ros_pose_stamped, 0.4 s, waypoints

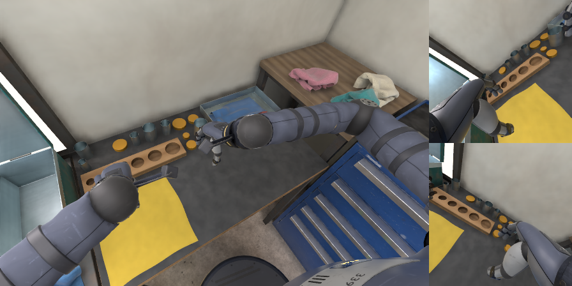R 493 81 161, 1 13 -99, 98 19 3, 72, tips 15 3 125, 24 90 126, 7 90 125, -10 40 66, -22 39 60. L 441 310 148, 2 2 -100, -98 -20 -3, 73, tips 15 -3 125, 24 -90 126, 6 -90 125, -10 -41 66, -22 -39 60. Base. Camera 170 213 665, 55 -26 -80, -33 -94 8
right_pose: {position: {x: 0.4929, y: 0.0814, z: 0.1609}, orientation: {x: -0.634, y: -0.771, z: -0.051, w: 0.038}}
right_gripper: {position: 0.0722}
right_thumb: {thumb_x: 0.0148, thumb_y: 0.0030, thumb_z: 0.1245}
right_index: {index_x: 0.0239, index_y: 0.0902, index_z: 0.1256}
right_middle: {middle_x: 0.0067, middle_y: 0.0903, middle_z: 0.1253}
right_ring: {ring_x: -0.0098, ring_y: 0.0400, ring_z: 0.0660}
right_little: {little_x: -0.0216, little_y: 0.0387, little_z: 0.0596}
left_pose: {position: {x: 0.4409, y: 0.3102, z: 0.1483}, orientation: {x: -0.773, y: 0.634, z: -0.002, w: 0.016}}
left_gripper: {position: 0.0725}
left_thumb: {thumb_x: 0.0153, thumb_y: -0.0027, thumb_z: 0.1246}
left_index: {index_x: 0.0240, index_y: -0.0901, index_z: 0.1257}
left_middle: {middle_x: 0.0063, middle_y: -0.0904, middle_z: 0.1252}
left_ring: {ring_x: -0.0097, ring_y: -0.0405, ring_z: 0.0655}
left_little: {little_x: -0.0215, little_y: -0.0391, little_z: 0.0596}
base: {forward: 0.0000, left: 0.0000, turn_left: 0.000}

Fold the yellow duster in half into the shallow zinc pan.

right_pose: {position: {x: 0.4380, y: 0.1898, z: 0.1405}, orientation: {x: -0.634, y: -0.771, z: -0.036, w: 0.040}}
right_gripper: {position: 0.0719}
right_thumb: {thumb_x: 0.0149, thumb_y: 0.0036, thumb_z: 0.1244}
right_index: {index_x: 0.0239, index_y: 0.0904, index_z: 0.1256}
right_middle: {middle_x: 0.0067, middle_y: 0.0905, middle_z: 0.1253}
right_ring: {ring_x: -0.0098, ring_y: 0.0399, ring_z: 0.0659}
right_little: {little_x: -0.0214, little_y: 0.0387, little_z: 0.0596}
left_pose: {position: {x: 0.3932, y: 0.3889, z: 0.0923}, orientation: {x: -0.775, y: 0.631, z: 0.011, w: 0.015}}
left_gripper: {position: 0.0726}
left_thumb: {thumb_x: 0.0153, thumb_y: -0.0028, thumb_z: 0.1247}
left_index: {index_x: 0.0240, index_y: -0.0903, index_z: 0.1257}
left_middle: {middle_x: 0.0062, middle_y: -0.0906, middle_z: 0.1252}
left_ring: {ring_x: -0.0097, ring_y: -0.0406, ring_z: 0.0657}
left_little: {little_x: -0.0213, little_y: -0.0391, little_z: 0.0598}
